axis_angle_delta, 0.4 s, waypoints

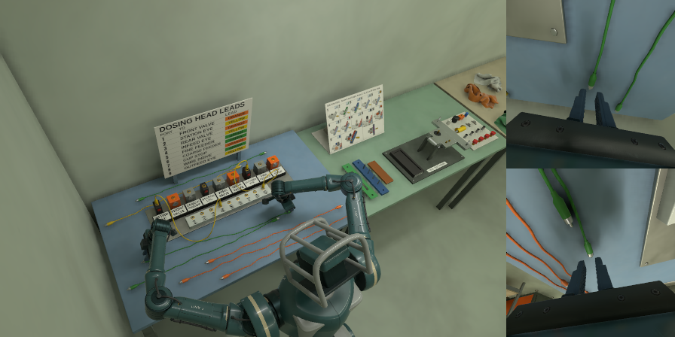R 469 -209 52, -4 -41 -91, 100 -9 0, 18. L 524 467 54, 5 41 -91, -100 10 -1, 18. Base. Camera -211 456 1451, 53 -34 -77, -47 -88 7

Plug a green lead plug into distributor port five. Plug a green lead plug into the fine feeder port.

right position: 0.1 0.3 -4.0; rotation: -0.62 -0.50 0.60 0.9
left position: 0.0 0.1 -4.2; rotation: -0.01 -0.05 1.00 0.9
